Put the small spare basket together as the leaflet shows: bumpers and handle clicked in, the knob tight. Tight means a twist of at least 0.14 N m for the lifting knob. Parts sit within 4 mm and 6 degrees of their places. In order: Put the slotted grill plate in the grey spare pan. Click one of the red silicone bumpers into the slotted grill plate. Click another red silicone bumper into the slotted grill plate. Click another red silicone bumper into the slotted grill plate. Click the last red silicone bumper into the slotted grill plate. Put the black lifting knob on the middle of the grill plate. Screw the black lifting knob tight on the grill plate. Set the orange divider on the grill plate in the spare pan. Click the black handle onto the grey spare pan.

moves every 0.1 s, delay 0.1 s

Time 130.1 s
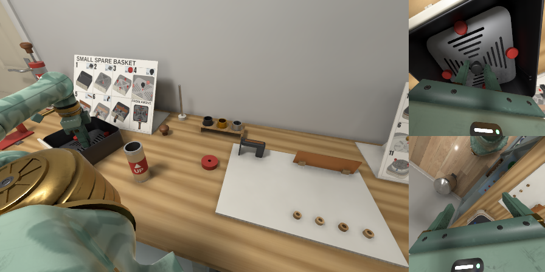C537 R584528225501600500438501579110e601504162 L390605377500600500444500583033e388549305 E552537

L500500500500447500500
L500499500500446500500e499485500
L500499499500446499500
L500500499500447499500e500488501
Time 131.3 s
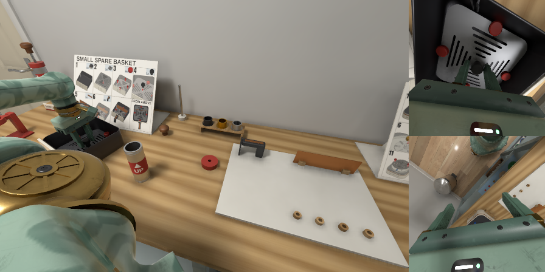C537 R584528225501600500438501579110e601504162 L390605377500600500480500402033e391530308 E552537

L500499499500457500500
L500500500500468500500
L500500500501482500500
hold
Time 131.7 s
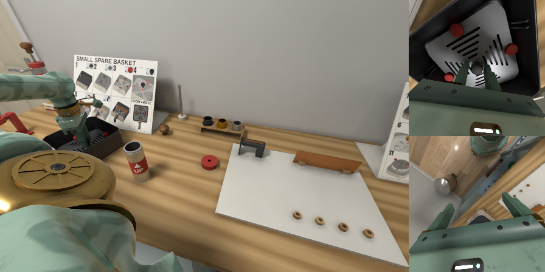C537 R584528225501600500438501579110e601504162 L390605377500600500537500407033e392526309 E552537

L499499499500499500500
Le499504500
L500500500
L500500500
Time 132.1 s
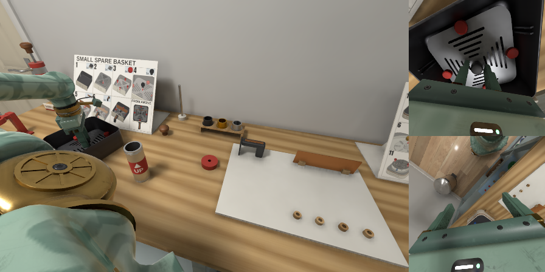C537 R584528225501600500438500579110e601504162 L390605377500600500539500408033e392526309 E552537

L500500500500500500467
hold
hold
hold
hold
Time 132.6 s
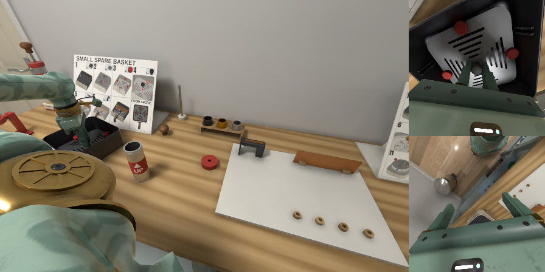C537 R584528225501600500438501579110e601504162 L390605377500600500539500408024e392526309 E552537

hold
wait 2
L500502500500508500500
L500504500500517500500
L500505500500524500500
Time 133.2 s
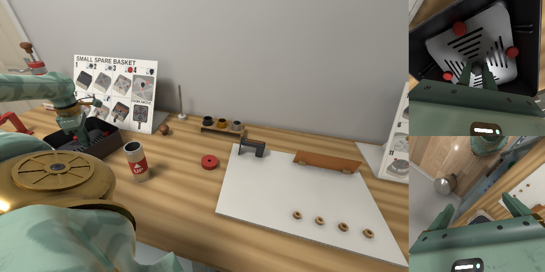C537 R584528225501600500438500579110e601504162 L390605377500600500529500404024e391527309 E552537

L500505500500529500500
L500505500500538500500e495514496
L500504500500548500500e495516495
L500504500500553500500e495518494
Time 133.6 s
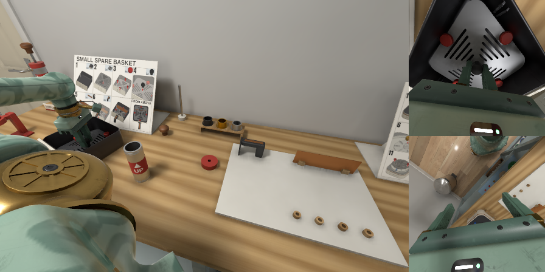C537 R584528226501600500438500579110e601504162 L390606377500600500476500403024e390532308 E552537

L500504500500554500500e496518495
L500504500500553500500e497516497
L500504500500554500500e498515497
L500504500500554500500e498516497
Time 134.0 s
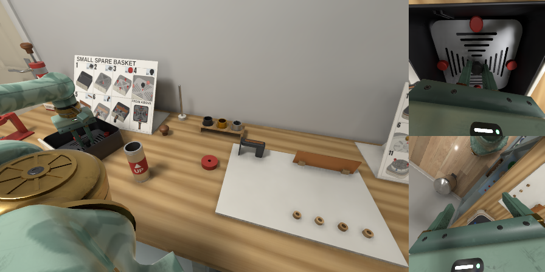C537 R584528226501600500438500579110e601504162 L390606377500600500415500448024e389538306 E552537

L500504500500553500500e498517496
L500504500500553500500e499516498
L500504500500554500500e500515499
L500504500500553500500e500515498
